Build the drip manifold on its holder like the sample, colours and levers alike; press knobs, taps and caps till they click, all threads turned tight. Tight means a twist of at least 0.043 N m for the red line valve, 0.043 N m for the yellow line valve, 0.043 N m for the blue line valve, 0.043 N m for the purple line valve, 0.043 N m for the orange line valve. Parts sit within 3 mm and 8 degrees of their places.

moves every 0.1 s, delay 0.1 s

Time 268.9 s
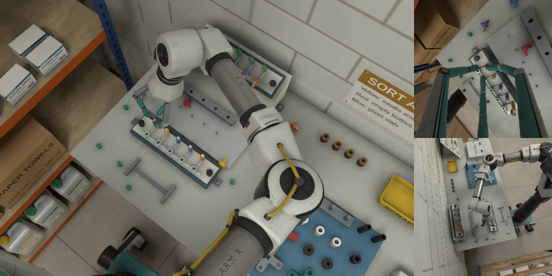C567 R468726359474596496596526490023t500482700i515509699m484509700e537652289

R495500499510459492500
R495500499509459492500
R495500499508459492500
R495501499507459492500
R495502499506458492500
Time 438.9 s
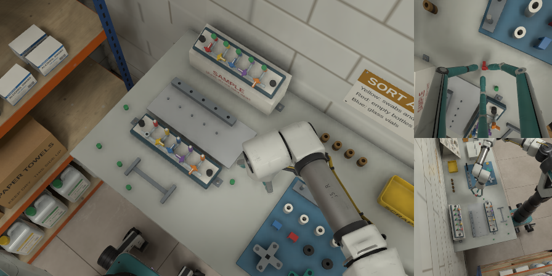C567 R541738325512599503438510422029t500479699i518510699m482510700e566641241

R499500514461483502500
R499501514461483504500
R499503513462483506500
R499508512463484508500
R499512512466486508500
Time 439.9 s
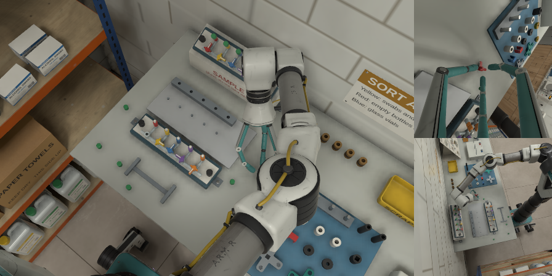C567 R541741328511579439467445423029t500479699i518510699m482510700e537651289

R500499500500500500500
R499499500
hold
hold
Rt500503501
Rt500508498
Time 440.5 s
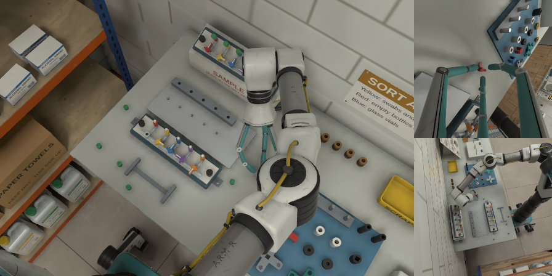C567 R541741328511578439467445423029t500479699i518510699m482510700e537651289

Rt500508498
Rt500508497
Rt500508497
Rt500508497
Rt500508497
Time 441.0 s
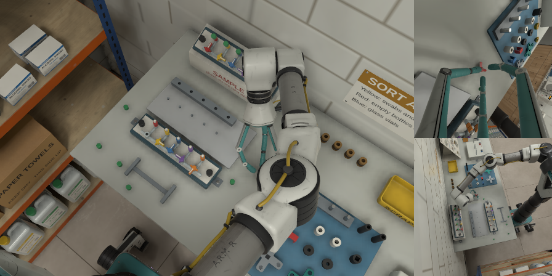C567 R541741329511579439467445423020t500492696i518510699m482510700e537651289

Rt500508497
Rt500508497
Rt500507497
Rt500506498
Rt500506498
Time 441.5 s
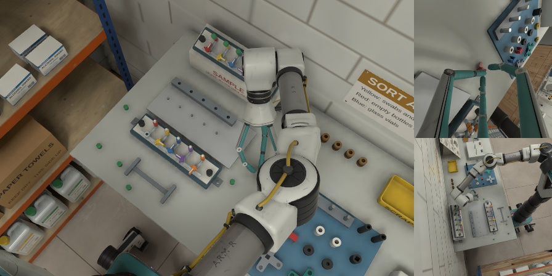C567 R541741329511579439467445423018t500505691i518510699m482510700e537651289

Rt500505498
Rt500505498
Rt500505498
Rt500504499
Rt500504499
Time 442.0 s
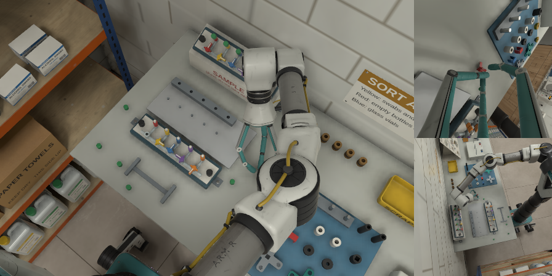C567 R541741329511579439467445423024t500514688i518510699m482510700e537651289

Rt500504499
Rt500505498
R498502499t500505498
R499508498
R499514498
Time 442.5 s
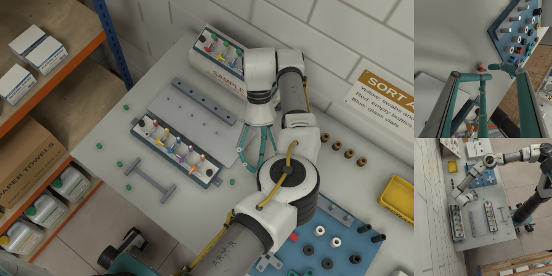C567 R541742328511579439467445423029t500521686i518510699m482510700e537652289

R499516498t500501500
R499513499
R498508499
R498503499500500499500
hold
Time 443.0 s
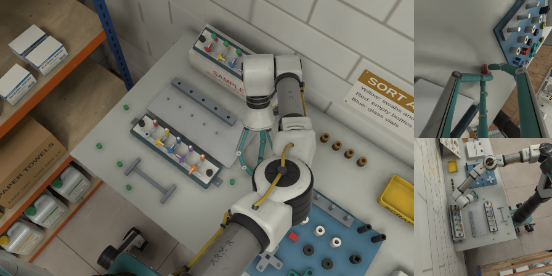C567 R541747328511578439467445423029t500521686i518510699m483510700e535655290

hold
Ri497498501m498501500
Rm503498501
Ri497498501
Ri495498500
Ri495497499m501498500
